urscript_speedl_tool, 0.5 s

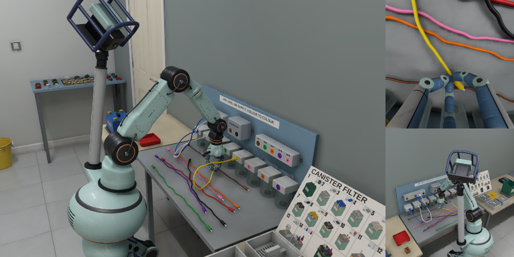R 120 837 1535, -1 100 0, -21 0 98, 0, tips 0 -2 146, 11 9 145, -7 3 142. Base. Camera 871, 0 37 93, 100 0 0

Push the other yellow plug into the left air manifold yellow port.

speedl(in_tool([0.002, 0.000, -0.045, 0.00, 0.00, 0.00]), a=5)
rq_move(180)
set_thumb([0.000, 0.003, -0.004])
set_index([-0.004, -0.002, -0.006])
set_middle([0.005, 0.000, -0.006])
set_base([0.000, 0.000, 0.000])
